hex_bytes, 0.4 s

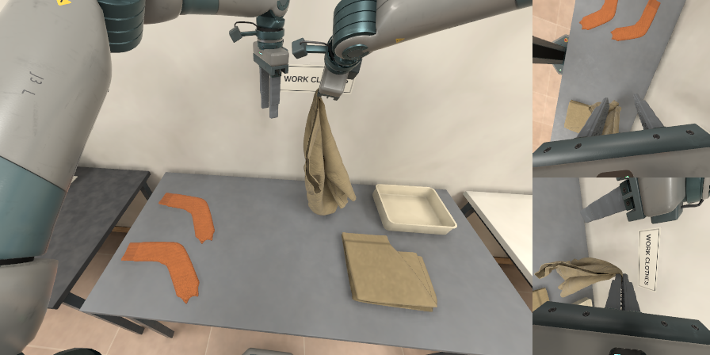R 159 238 584, 7 67 74, 23 -73 64, 3. L 9 302 600, 0 100 0, -38 0 93, 57. Base. Head 6 45. Camera 1658, 0 71 71, 100 0 0

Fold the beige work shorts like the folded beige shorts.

82687078883D7F58E2F629AE89E7BD7517EAA27877800800800800800
